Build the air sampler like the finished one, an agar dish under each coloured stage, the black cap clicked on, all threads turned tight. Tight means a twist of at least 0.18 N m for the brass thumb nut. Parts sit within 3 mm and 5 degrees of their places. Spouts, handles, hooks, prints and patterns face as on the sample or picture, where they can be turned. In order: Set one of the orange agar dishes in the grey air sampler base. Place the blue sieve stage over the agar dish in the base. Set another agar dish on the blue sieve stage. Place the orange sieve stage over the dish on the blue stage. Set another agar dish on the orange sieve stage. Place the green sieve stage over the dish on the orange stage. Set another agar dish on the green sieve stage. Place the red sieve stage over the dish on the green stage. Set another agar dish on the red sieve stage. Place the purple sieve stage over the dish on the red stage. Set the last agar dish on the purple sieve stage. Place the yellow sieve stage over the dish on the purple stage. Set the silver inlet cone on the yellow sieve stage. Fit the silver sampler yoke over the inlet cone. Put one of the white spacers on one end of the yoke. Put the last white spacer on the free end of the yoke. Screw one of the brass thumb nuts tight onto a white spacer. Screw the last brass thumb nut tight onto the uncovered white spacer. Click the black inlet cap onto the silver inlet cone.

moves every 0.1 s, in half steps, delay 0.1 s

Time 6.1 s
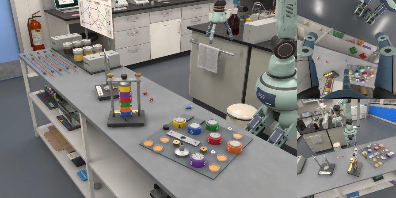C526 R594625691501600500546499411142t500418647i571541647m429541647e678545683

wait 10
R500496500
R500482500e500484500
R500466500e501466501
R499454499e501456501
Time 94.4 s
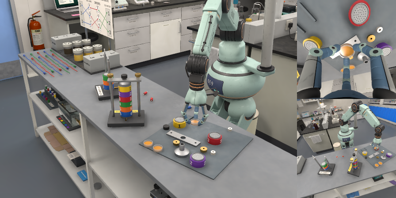C526 R544674550500600499473499404035t500475646i523513646m478512646e575563613

R441488596501504499500
R440488597501506499500
R439486596501506501500
R440486594501506501500
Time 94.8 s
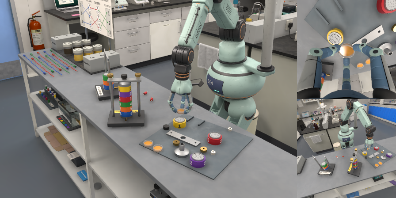C526 R530671574500600499469499405035t500475646i523513646m478512646e568552628

R441486596503506500500
R441486596501506499500
R440486594500506500500
R440486594501506501500
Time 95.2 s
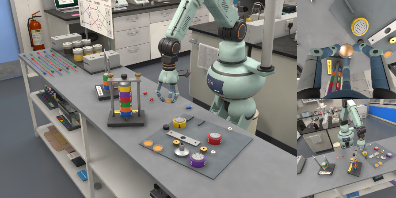C526 R517668594500600499465499406035t500475646i523513646m478512646e563546639

R441486596501506501500
R441488593501506501500
R438488593503506500500i490493496m511494496
R436488593
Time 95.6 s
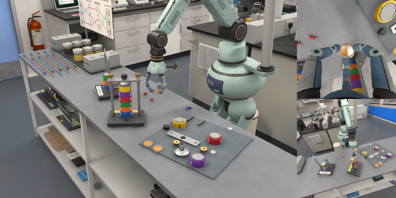C526 R504665615500600499461500408035t500475646i523513646m478512646e558544650

R434488592501504501500
R438488590501506501500
R438488590501506501500
R438488593500506500500
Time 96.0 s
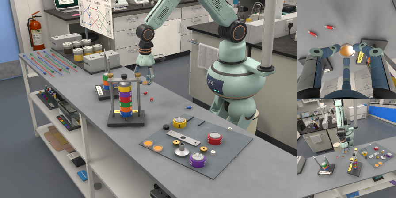C526 R490662635500600499457500410035t500475646i523512646m479512646e553544659

R440488594500506500500
R441488596501508501500
R440488594
R437490589503504500500
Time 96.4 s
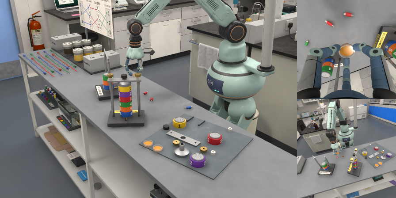C526 R477660656500600499453499412035t500475646i523512646m479512646e547547669

R425492581503500500500
R416496570501492501500
R406500555500484500500
R397502541500480500500
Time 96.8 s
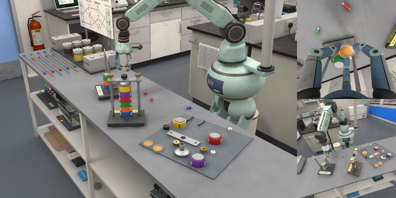C526 R459658672501600499458500409035t500475646i523512646m479512646e536558676

R403506522501478501500
R413508512500476503500
R436508504500482503500
R460508502500488503500
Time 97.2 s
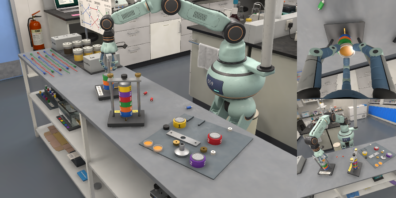C526 R441660675501600499473500404035t500475646i523512646m479512646e525579678

R480504501
hold
hold
hold
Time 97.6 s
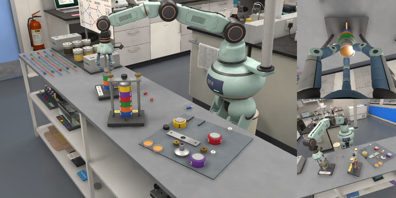C526 R438661675500600499476499403035t500475646i523512646m479512646e523583678

R500512500
R500524500
R500524500
R500516500
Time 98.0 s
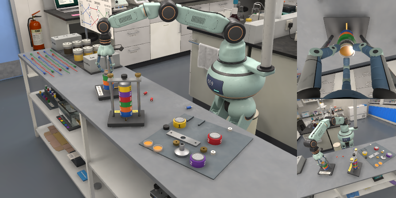C526 R438664676500600499475499403035t500475646i523512646m479512646e523584678

R500512500
R500510500
R500506500
hold
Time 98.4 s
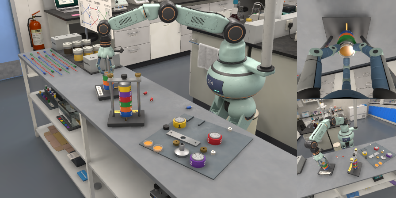C526 R438666675500600499475499403035t500475646i523512646m479513646e523585678

hold
Rt500504498i495497498m505497498
Rt500499500i499500500m501500500
Rt500498500i502501500m498501500
Rt500496500i504502500m496502500
Rt500495500i505503500m495503500
Ri503502500m495503500
Rm497502500
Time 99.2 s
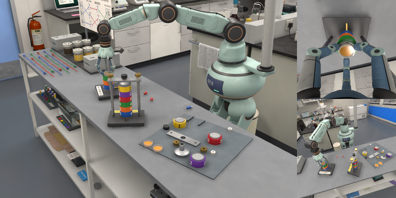C526 R438666676500600499475499403045t500469646i528515646m474515647e523585678

Ri500501500
R500498500t500498500i501502500m498501500
R500494500
R500488500t500498500
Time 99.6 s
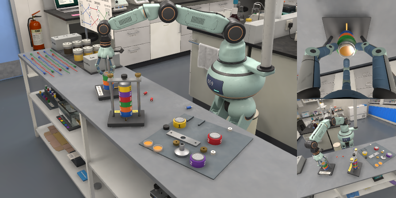C526 R438666676500600499475499403051t500467646i529517647m471517647e523585678

R503482500
R511478500500502500500
R525478499500508500500
R546478494500514500500
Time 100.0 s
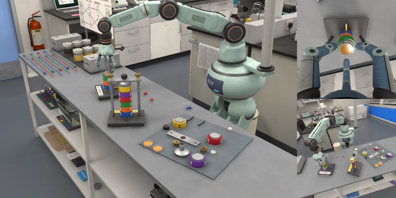C526 R441662675500600499473499404052t500466646i529517647m470517647e525578678

R569472490500518500500
R587470485501522499500
R598472476501522499500
R599482464499518499500
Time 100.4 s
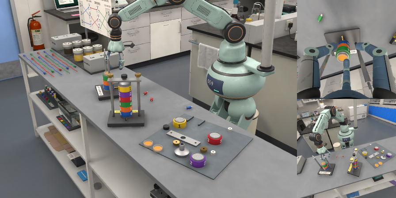C526 R458656672499600500458500409052t500466646i529517647m470517647e537557676

R596490450499512499500
R587500436500506497500
R578510425500500497500
R570516418500494497500t500490500i509505500m491505500
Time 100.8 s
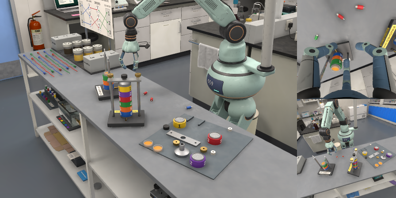C526 R478656659499600500454500411052t500466646i529517647m470517647e549545670

R566518414499492499500
R565518413500492500500m493504500
R566516414500492500500
R568514415499492499500
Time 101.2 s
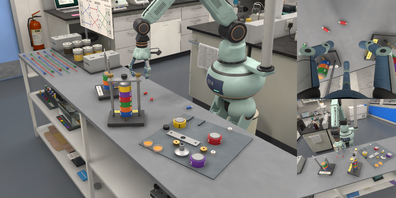C526 R492659640499600500459500409071t500456646i537522647m463522647e556541662

R569512414499492499500
R568512415499494499500
R568514415499494499500
R569516414499494499500
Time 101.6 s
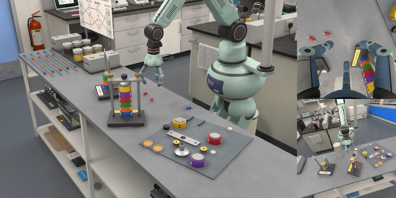C526 R507662621499600500464500407071t500456646i538522647m462522647e561540653

R568516415499494499500
R566516414499494499500
R565516415499494499500
R568516415499494499500
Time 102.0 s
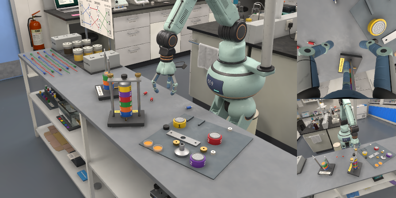C526 R522666602500600500468500405072t500456646i538522647m462522647e566541644

R568514415499494499500
R569514414499494499500
R568514415500494500500
R568516415500494500500
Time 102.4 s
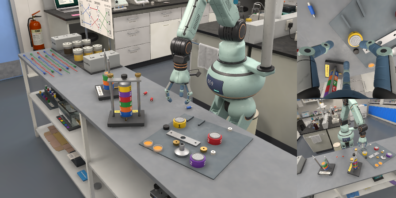C526 R535669586500600500472500404072t500456646i538522647m462522647e570544636

R568520415499494499500
R566526417499494499500
R565530418499494499500
R563534420499494499500
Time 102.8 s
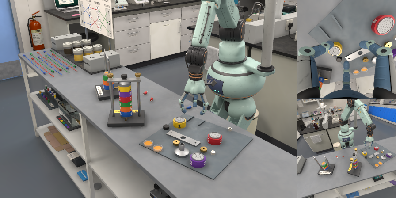C526 R551674565500600501477501403072t500456646i538522647m462522647e577552622

R563538420497494500500
R561538423497496500500
R553532434499496499500
R540528447499496499500
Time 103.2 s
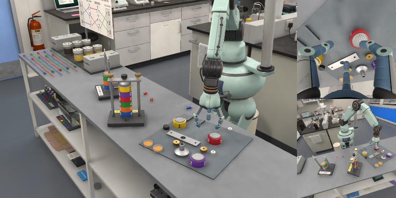C526 R564682549500600501480501402072t500456646i538522647m462522647e583562610

R527520465
R515514481
hold
R500500500500498500500
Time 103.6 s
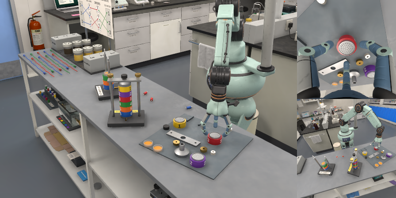C526 R568686544500600500481500402072t500456646i538522647m462522647e585566607

hold
R500500500
R500512500
R500532500
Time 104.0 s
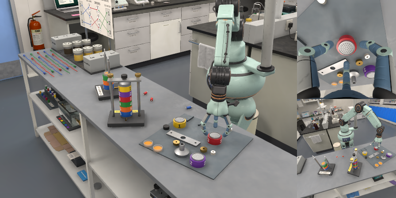C526 R568686544500600500482500402072t500456646i538522647m462522647e585567607

R497540500500498500500
R499534501
R500520500t500505500i496497500m504497500
R500512500
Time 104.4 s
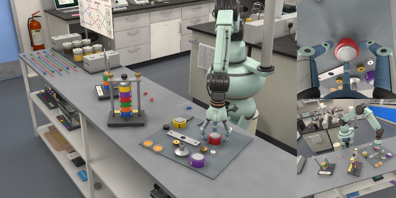C526 R568693544500600500483500401070t500457646i537522647m463521647e584571604

Rt500505500i496497500m505497500
R500502500t500505500i496498500m505498500
Rt500505500i496498500m505498500
Rt500505500i496498500m505497500
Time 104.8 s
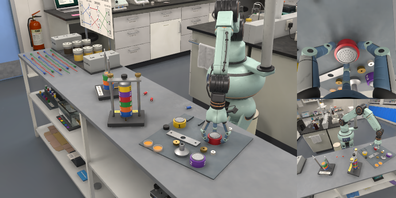C526 R568694544500600500483500401058t500464647i533519647m468518647e584571604

Rt500501500i499500500m501499500
Rt500504499i493496498m507496498
Rt500509498i488493497m512493496
Rt500511496i485491495m515491494
Rt500511497m515492495
R496494504
R488484516
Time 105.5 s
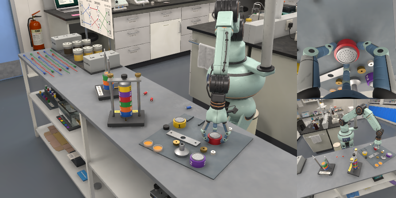C526 R568694544500600500483500401055t500465646i532518646m469517646e584571604

R474472531499502501500
R461462551i486493496
R449454564500504500500
R442452574
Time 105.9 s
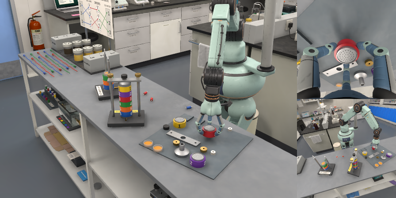C526 R560686554500600499481499402055t500465646i532518646m469517646e580562612

R438452579501504499500
R437454580
R437458580501504501500
R435460582501504501500
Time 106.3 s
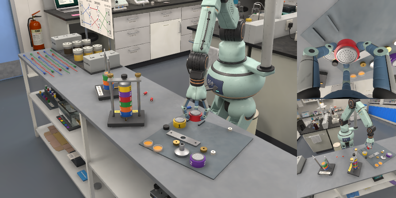C526 R546676572500600499479499402055t500465646i532518646m469517646e574551625

R435466585503504500500
R434474586503506500500
R433480588501506501500
R432482585501506501500
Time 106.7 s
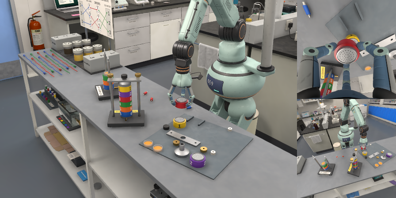C526 R532670590500600499475499403055t500465646i532518646m469517646e569544636

R431480586500506500500
R434480586500506500500
R433478588501508501500
R433480588503508500500
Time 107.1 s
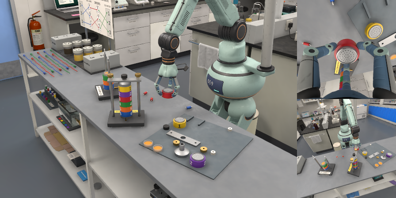C526 R517666609500600499470499405055t500465646i532518646m469517646e564541647

R432480585503506500500
R432482585501506501500
R432482585501508501500
R432484585501508501500
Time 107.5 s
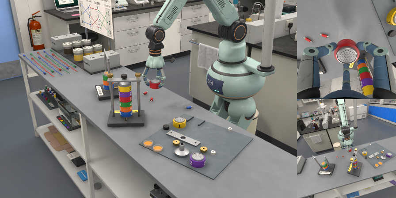C526 R502662628500600499465500406055t500465646i532518646m469517646e559540656

R430484585501506501500
R431484586501506501500
R432482585501510501500
R434482586500512500500
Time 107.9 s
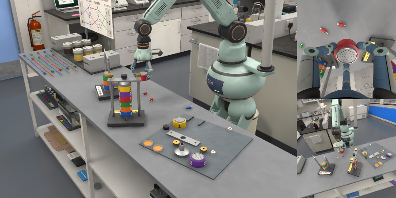C526 R487658647500600500460500409055t500465646i532518646m469517646e553542665

R433482588500510500500
R431482586501508501500
R425486578
R415492566501498501500
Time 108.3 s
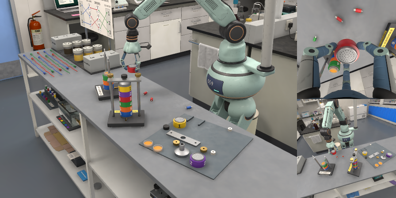C526 R472655665500600499454499411055t500465646i532518646m469517646e545548673

R406498552501490501500
R397502538501482501500
R402506524501478501500
R409510513501478501500
